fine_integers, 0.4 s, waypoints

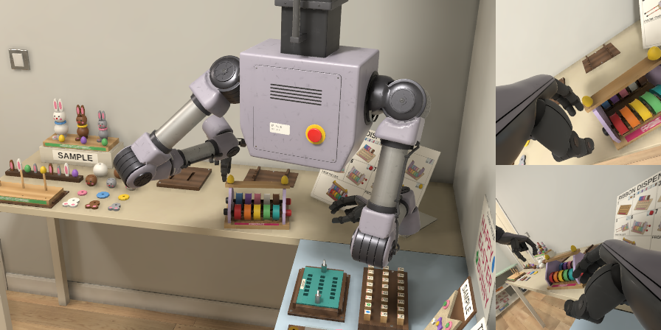R 279 -3 946, -31 86 -40, 89 41 20, 36, tips 15 21 124, 23 73 126, 5 72 125, -11 40 66, -27 38 59. L 301 382 998, 0 1 -100, -92 -39 -1, 46, tips 15 -16 124, 23 -77 125, 5 -78 125, -11 -40 64, -27 -38 58. Base. Camera -1366 -480 1849, 83 39 -40, 42 -91 0
27898,-289,94594,-10134,-18412,-9148,3625,1491,2112,12414,2277,7252,12554,500,7222,12499,-1131,4018,6598,-2708,3779,5935,30119,38224,99774,-26121,17315,36,4635,1510,-1623,12402,2324,-7745,12539,500,-7771,12501,-1133,-3982,6361,-2708,-3763,5800,0,0,0

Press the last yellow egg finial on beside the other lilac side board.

27980,-287,94611,-10147,-18424,-9153,3620,1495,2121,12415,2295,7280,12549,500,7208,12496,-1133,4017,6607,-2721,3807,5909,25786,37122,100221,-26156,17359,22,5981,1512,-953,12416,2393,-8367,12538,500,-8372,12537,-1148,-4010,6540,-2720,-3758,5927,11,9,-2
